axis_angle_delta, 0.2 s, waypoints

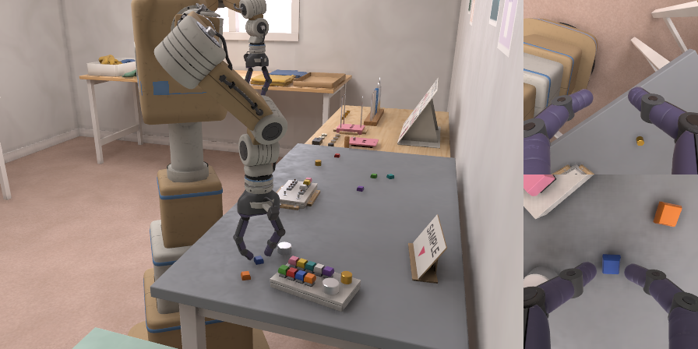R 97 -491 866, -1 0 -100, -100 -9 1, 25, tips 0 -21 146, 0 20 147. L 305 320 1062, 0 1 -100, 94 33 0, 32, tips 0 24 147, 0 -24 147. Base. Camera -132 -1377 1378, 24 91 -34, 97 -26 -1

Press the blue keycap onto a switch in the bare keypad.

right position: 0.0 0.0 -1.0; rotation: -0.10 -0.85 0.51 0.6; gripper: 2.5; thumb: 0.0 0.0 0.0; index: 0.0 0.0 0.0
left position: 0.0 0.0 0.0; gripper: 3.2; index: 0.0 0.0 0.0
base: 0.0 0.0 0.0
